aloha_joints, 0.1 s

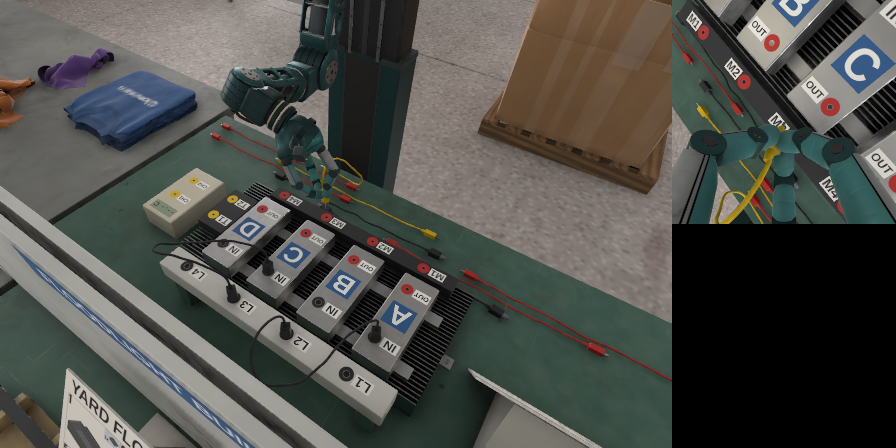R joints -4 9 103 69 -102 100, 416 193 185, 3 45 -89, 25 -87 -43, 1, tips 0 -13 150, 1 0 149, -11 7 150. Torso joints 811. Base. Camera 918 548 769, -57 -36 -74, -55 83 3
[-0.078, 0.165, 1.793, 1.202, -1.786, 1.747, 0.01, 0.000, -0.013, 0.150, 0.001, 0.000, 0.149, -0.011, 0.007, 0.150, 0.811, 0.000, 0.000, 0.000]

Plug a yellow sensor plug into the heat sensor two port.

[0.075, 0.207, 1.774, 1.176, -1.797, 1.940, 0.16, -0.001, 0.014, 0.131, -0.018, -0.012, 0.133, 0.019, -0.016, 0.120, 0.811, 0.000, 0.000, 0.000]
